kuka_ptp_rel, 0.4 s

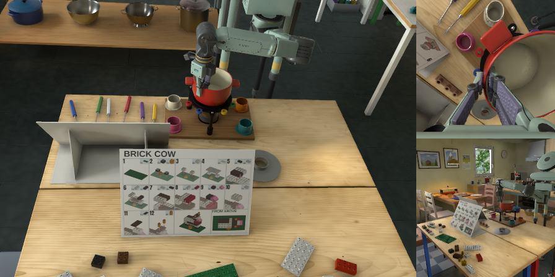R joints -14 112 77 100 66 98 41, 585 -310 206, -2 0 -100, -75 67 1, 9. Torso joints 591. Base. Camera 1750 -464 1139, -69 12 -71, 8 99 9

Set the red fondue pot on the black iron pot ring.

PTP_REL {A1 0.14, A2 -0.51, A3 0.92, A4 0.43, A5 0.59, A6 -0.54, A7 -0.57}
GRIP(0.1)
